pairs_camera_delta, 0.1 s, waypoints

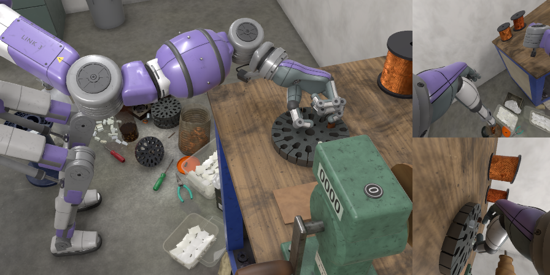R 219 -20 775, 24 94 -25, 97 -21 12, 16, tips 18 25 107, 17 69 107, 7 43 74, -10 40 66. L -95 -377 924, 8 70 71, -98 19 -7, 96, tips 15 12 123, 21 -106 124, 4 -106 125, -13 -107 122. Camera 589, -8 -70 -71

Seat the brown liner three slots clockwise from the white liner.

R: position x=-1 y=-11 z=-12 rotation rx=-0.4 ry=-0.3 rz=+0.4 grip=+1 thumb thumb_x=+0 thumb_y=+0 thumb_z=+0 index index_x=+0 index_y=+0 index_z=+0 middle middle_x=+0 middle_y=+0 middle_z=-1 ring ring_x=+0 ring_y=+0 ring_z=+0 | L: position x=+0 y=+0 z=+0
